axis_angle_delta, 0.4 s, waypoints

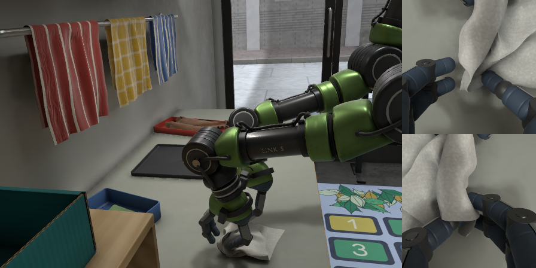R 512 -1 30, 33 34 -88, 94 -24 25, 0, tips 0 -6 146, 12 5 148, -12 4 147. L 533 88 36, 22 -27 -94, -92 25 -29, 27, tips 0 22 145, 12 -22 146, -12 -21 146. Base. Camera 397 729 515, 24 -91 -33, -97 -24 -6

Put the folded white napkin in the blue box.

right position: 0.0 0.0 0.0; thumb: 0.0 2.7 -1.7; index: 0.0 -2.4 -1.3; middle: 0.0 -2.3 -1.2
left position: 0.0 -0.1 -0.5; rotation: 0.87 -0.46 0.19 0.9; gripper: 1.4; thumb: 0.0 -0.6 0.0; index: 0.0 0.5 0.0; middle: 0.0 0.8 0.0
base: 0.0 0.0 0.0
